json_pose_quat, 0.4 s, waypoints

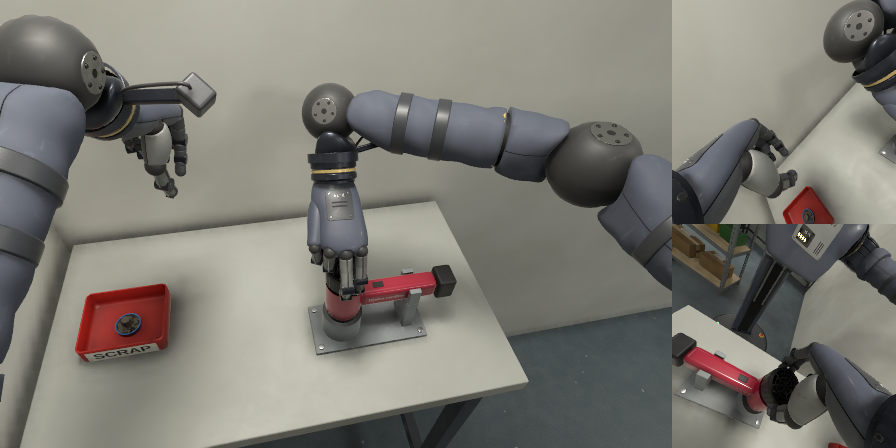R 541 -66 159, -1 0 -100, -90 44 1, 50, tips 15 14 124, 24 79 126, 6 80 125, -10 43 56, -22 41 51. L 692 100 299, 0 0 -100, -80 60 0, 12, tips 15 -27 124, 15 -66 125, 7 -44 75, -10 -40 66, -21 -39 59. Base. Camera 248 171 658, 55 -40 -73, -56 -83 4
{"right": {"position": [0.541, -0.066, 0.159], "rotation": [0.003, 0.530, -0.848, -0.003], "gripper": 0.050, "thumb": [0.015, 0.014, 0.124], "index": [0.024, 0.079, 0.126], "middle": [0.006, 0.080, 0.125], "ring": [-0.010, 0.043, 0.056], "little": [-0.022, 0.041, 0.051]}, "left": {"position": [0.692, 0.100, 0.299], "rotation": [0.001, 0.447, -0.894, 0.001], "gripper": 0.012, "thumb": [0.015, -0.027, 0.124], "index": [0.015, -0.066, 0.125], "middle": [0.007, -0.044, 0.075], "ring": [-0.010, -0.040, 0.066], "little": [-0.021, -0.039, 0.059]}, "base": [0.000, 0.000, 0.000]}

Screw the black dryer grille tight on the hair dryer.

{"right": {"position": [0.539, -0.067, 0.159], "gripper": 0.035, "thumb": [0.017, 0.039, 0.119], "index": [0.022, 0.067, 0.124], "middle": [0.006, 0.067, 0.122], "little": [-0.021, 0.041, 0.051]}, "left": {"position": [0.692, 0.099, 0.299], "thumb": [0.016, -0.028, 0.124], "index": [0.016, -0.065, 0.125], "middle": [0.006, -0.043, 0.074]}}
